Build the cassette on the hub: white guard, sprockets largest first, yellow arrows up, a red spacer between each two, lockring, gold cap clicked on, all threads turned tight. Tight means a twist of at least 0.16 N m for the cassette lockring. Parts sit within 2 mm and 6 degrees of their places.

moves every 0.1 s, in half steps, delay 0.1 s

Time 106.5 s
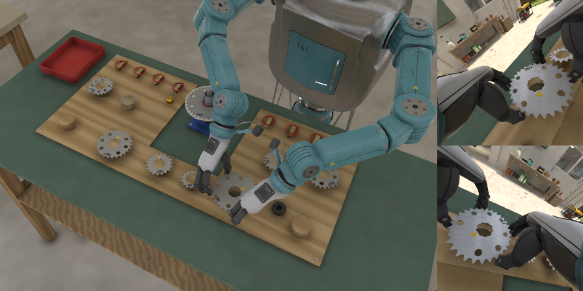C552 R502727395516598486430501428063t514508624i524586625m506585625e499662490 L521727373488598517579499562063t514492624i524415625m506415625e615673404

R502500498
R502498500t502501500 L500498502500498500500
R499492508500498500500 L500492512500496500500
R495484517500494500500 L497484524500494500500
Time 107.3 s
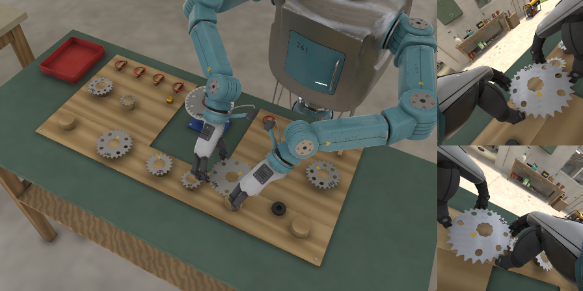C552 R499719403516598488437501422062t515508624i524586625m506585625e491656497 L520719384486598515572499570062t514492624i524415625m506415625e617668403

R476436571502474500500 L490438594502476498500
R476436573502474500500i500498500e456464581 L488438593500474498500
R476438573502476498500e462468582 L488438595500474500500i501500501
R476444575502476498500t501503500i500501500m500498500 L487442599500474500500
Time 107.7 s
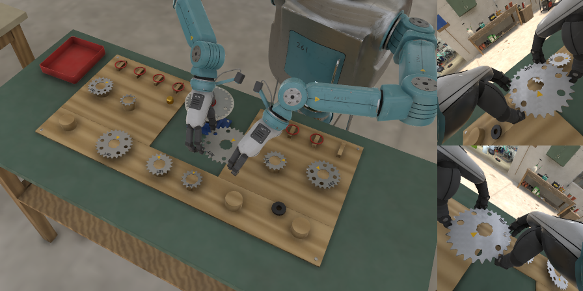C552 R493705421518598491454501411063t515508625i524585626m506585625e478647517 L518705406483598513556499583062t515492624i524415625m506415625e612655406

R477452579500474500500t500508500i500499500m500496500 L486452605500474500500
R476462583500474500500t501512499i500497500m500495499 L483462609500474500500i500501500e437458541
R475478587502474498500t502508500 L483476613500476500500e429462550
R475488589502474498500i500495500m500496500 L482486615500476498500
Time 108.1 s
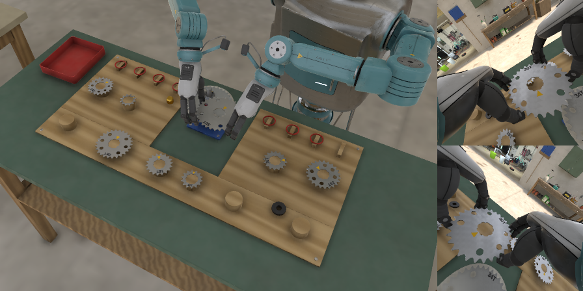C552 R488697438520598495472501404053t513515624i524585626m506580624e472647536 L515697428481598509540499592062t515492624i524414626m506415625e600647414

R477494589502476500500t502503500 L480494614500476498500t502499501i500502500
R478500585502476500500t502502500e489522581 L481500610500476500500
R483516570502480500500e494520564 L485514591500480500500i500502499
R488530551500486500500t502500500i500498500e495520546 L488528565500486500500t502499500i500499499
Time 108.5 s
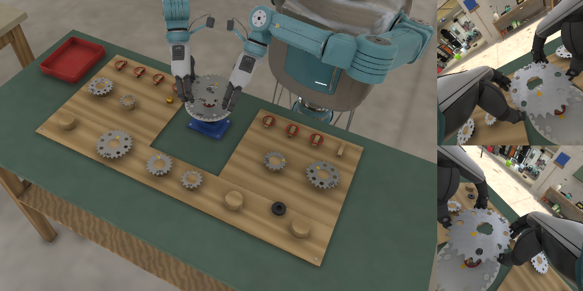C552 R483696454520598498487501401051t513515624i523583626m506578625e469651549 L511697448480598507526499597063t515492625i524415626m506415625e588645424

R494544529502492498500m500501501 L493542537502492500500t500498500i500499500m500501501e467532522
R497548514502496498500t502500500i500499500 L495548515m500501500e481544503
R501542504 L497540504e488538498
R502530500t502500500 L500528500t502499500
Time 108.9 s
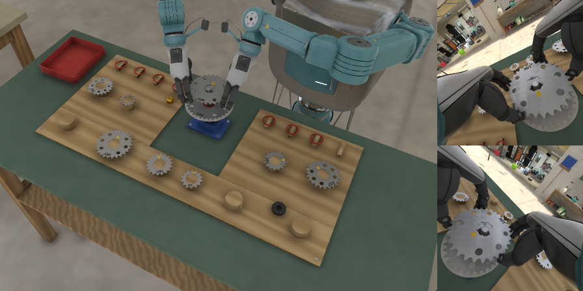C552 R482705460520598500492501400053t513514624i523583626m506579626e468655556 L510706455480598506521498598062t514492625i523413626m506415625e580650430

R502514500 L500512500
L500504500
hold
R500502500
L498500500
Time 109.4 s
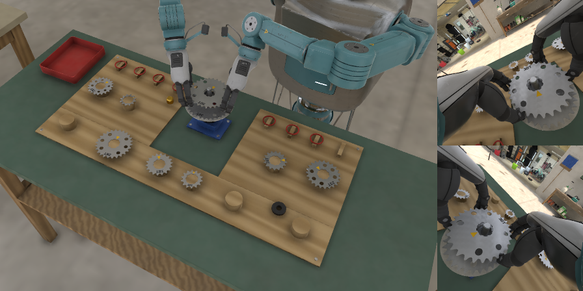C552 R482708460520598500492501400053t514513624i523583626m506579626e468657556 L510708455479598506521498598062t514492625i523413626m506416625e580653429

R500506502500500498500 L498500502498500498500
R499510504499502496500 L498502502497500495500
R499510504499502496500 L498504502499500496500
R500510502 L498506500
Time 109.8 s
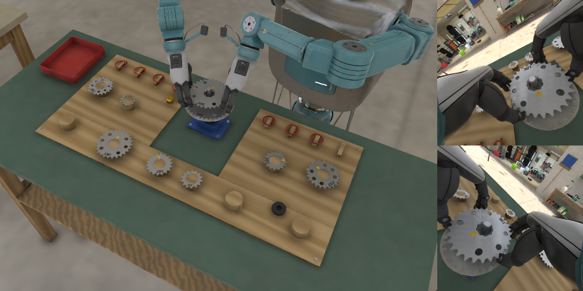C552 R482710460522597499491501400053t514513624i523583626m506579626e468658557 L510709456482598505521498598062t514492625i523413626m506416625e579653430

Ri501500500 L498506498
R500504500
L498500500
R502502500
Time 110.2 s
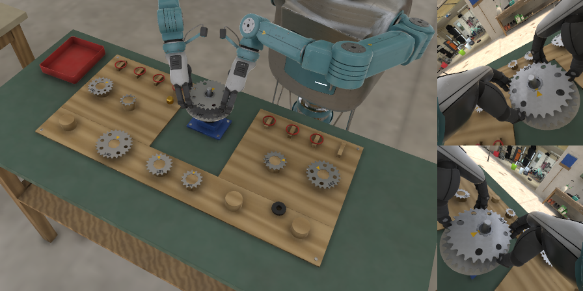C552 R481710460522597499491501400054t514513624i524584626m506579626e468658557 L510710456482598506521498598062t514492625i523413626m506416625e579654430

L500500500
hold
R500502500
R500506500 L498504500
R500508500 L498508500e498516498
R502512500 L498510500e499524496
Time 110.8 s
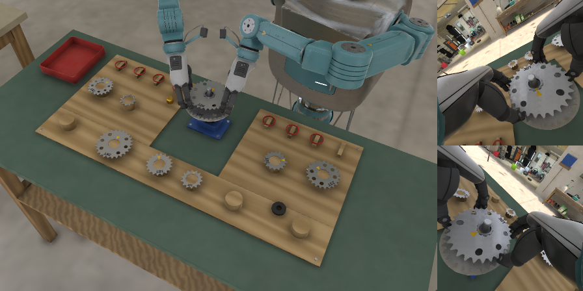C552 R481711460522597499491501400054t514513624i524584626m506579626e468659557 L510711456482598506521498598062t514492625i523413626m506416625e578655430

R502512500i500499500m500501500 L500510500e499522496
R500508502t502498500i500501500m500503500 L502506498t501500500e501512496
R496502501t502495500i500503500m500507500 L504502499t500501500i500499500
R494500501t501493500i500504500m500508500 L506498499t500502500i500498500m500498500
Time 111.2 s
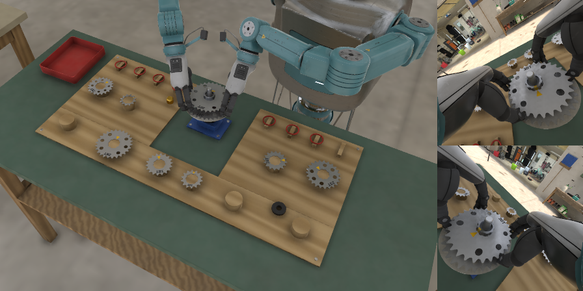C552 R481713460522597499491501400054t514512624i524584626m506580626e468659556 L510713456482598506521498598062t514492625i523414626m506416625e578658429

R494500501t500494500i500504500m500507500 L506500499
R494500501t501495500 L506500499
R493500503t501498500i500501500 L506500499m500498500
L504500499t501501500m500498500
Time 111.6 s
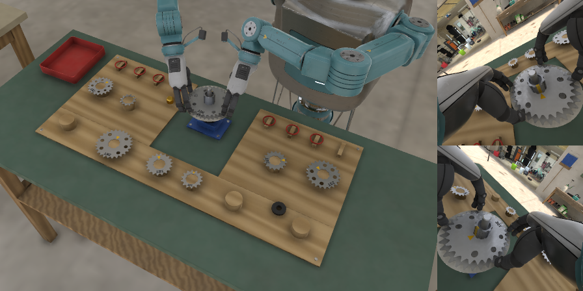C552 R480713460522597499491501400069t515505624i524588626m506588626e468659557 L512712455482598506521498598066t514494625i523412626m506414625e579658428

Rt500501500 L502500498
hold
hold
R500486500 L500482500
